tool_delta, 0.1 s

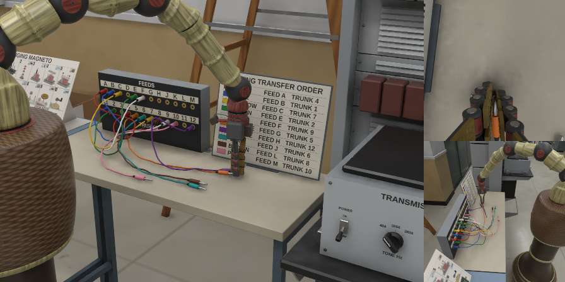R 77 781 1729, -1 100 0, -30 0 -95, 5. Base. Camera 803, 0 36 93, 100 1 0

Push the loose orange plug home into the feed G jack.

R500500500500500500495 B500500500
